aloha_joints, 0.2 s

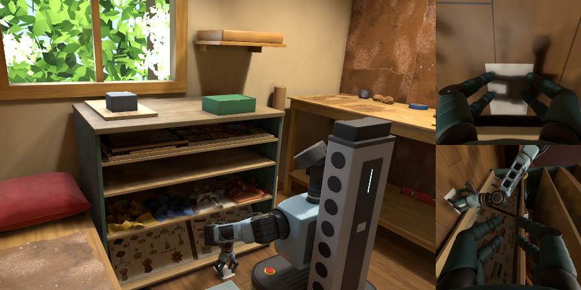R joints 46 82 -91 136 -119 -17 170, 370 -87 306, 50 85 -14, 7 12 99, 21, tips 19 -18 131, 19 19 131, -19 19 131, -19 -19 131. L joints 61 22 -101 68 71 -60 -36, 473 120 11, 0 0 -100, 0 100 0, 50, tips 18 35 127, 19 -31 127, -19 -32 127, -19 32 127. Torso joints 37. Base. Camera -752 958 1180, 81 -50 -29, -51 -86 4
[1.059, 0.384, -1.769, 1.179, 1.235, -1.047, -0.636, 0.44, 0.018, 0.035, 0.127, 0.019, -0.031, 0.127, -0.019, -0.032, 0.127, -0.019, 0.032, 0.127, 0.804, 1.438, -1.585, 2.377, -2.069, -0.294, 2.975, 0.19, 0.019, -0.018, 0.131, 0.019, 0.019, 0.131, -0.019, 0.019, 0.131, -0.019, -0.019, 0.131, 0.037, 0.000, 0.000, 0.000]

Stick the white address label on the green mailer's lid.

[1.056, 0.380, -1.770, 1.170, 1.237, -1.044, -0.640, 0.59, 0.018, 0.041, 0.126, 0.019, -0.041, 0.126, -0.019, -0.045, 0.125, -0.019, 0.045, 0.125, 0.804, 1.438, -1.585, 2.377, -2.069, -0.293, 2.975, 0.19, 0.019, -0.019, 0.131, 0.019, 0.020, 0.131, -0.019, 0.019, 0.131, -0.019, -0.019, 0.131, 0.037, 0.000, 0.000, 0.000]
